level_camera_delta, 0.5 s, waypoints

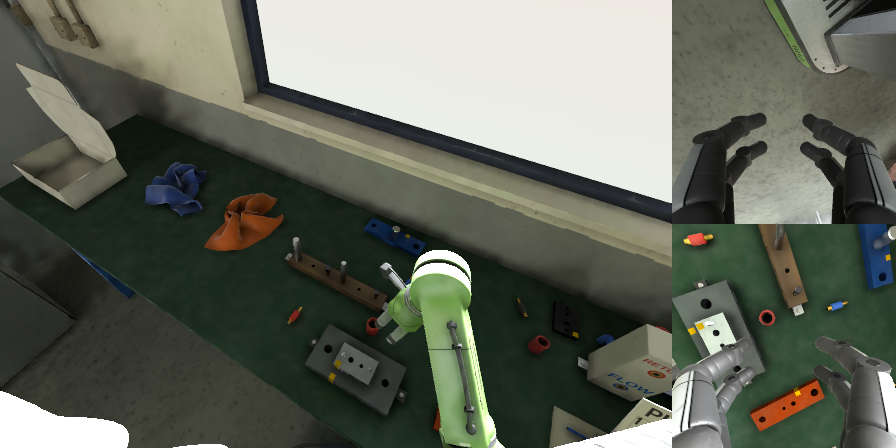R 141 642 282, -3 97 24, 75 -13 64, 71, tips 19 -43 147, 18 43 146, -18 44 146, -18 -43 147. L -365 1072 -130, 1 95 -31, 78 -20 -60, 39, tips 18 28 147, 18 -28 146, -18 -28 146, -18 28 147. Base. Head 0 50. Camera 1646, 0 77 64, 100 0 0

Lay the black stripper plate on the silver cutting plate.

R602445547517534501499t500500500i500500500m500500500 L500500500500500500501t500500500i500500500m500500500r500500500 B500500500
